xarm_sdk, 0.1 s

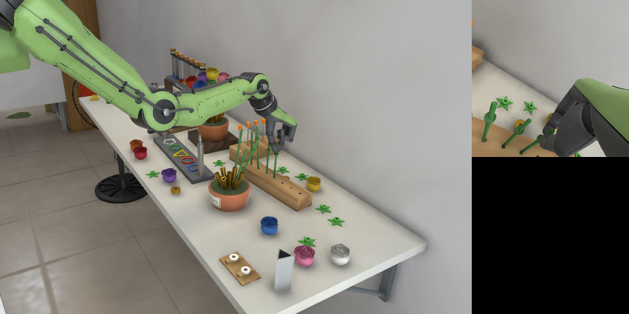R 677 -294 983, -3 0 -100, 94 -34 -3, 0, tips 15 37 124, 17 53 126, 6 44 68, -10 40 60. Base. Camera -199 -951 1492, 65 61 -45, 69 -72 2
arm.set_servo_cartesian([676.7, -294.2, 983.1, -178.1, 0.4, 70.1])
arm.set_gripper_position(0)
arm.move_thumb(15.2, 37.2, 124.0)
arm.move_index(17.1, 52.9, 125.6)
arm.move_middle(6.1, 43.6, 68.0)
arm.move_ring(-10.2, 40.0, 59.8)
base.move(0.0, 0.0, 0.0)

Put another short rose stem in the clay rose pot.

arm.set_servo_cartesian([676.7, -294.3, 987.4, -178.1, 0.4, 70.1])
arm.set_gripper_position(3)
arm.move_thumb(17.2, 48.2, 120.0)
arm.move_index(18.3, 41.8, 121.8)
arm.move_middle(6.1, 43.6, 65.4)
arm.move_ring(-10.2, 41.0, 57.3)
base.move(0.1, 0.0, 0.0)
